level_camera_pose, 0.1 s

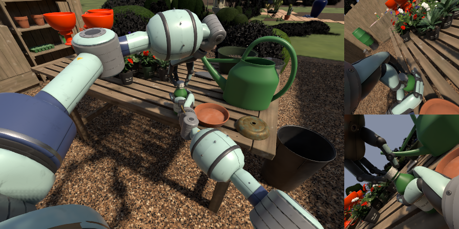R 7 357 597, -65 8 76, 76 -4 65, 15, tips 15 32 122, 20 66 123, 4 58 122, -12 64 122. L 36 288 573, 1 100 1, 89 -1 -46, 23, tips 15 -29 124, 22 -65 126, 4 -69 126, -12 -60 122. Camera 1202, 0 62 78, 100 1 0
R502589399435508576576496565015t500500500i500500500m500500500r500500500 L509572393501600501589499454023t500500500i500500500m500500500r500500500

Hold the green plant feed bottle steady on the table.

R502590399436507576576496565000t500519494i500488498m500499500 L509571393502600500597498475025t499502500i500499500m499500500r500499500
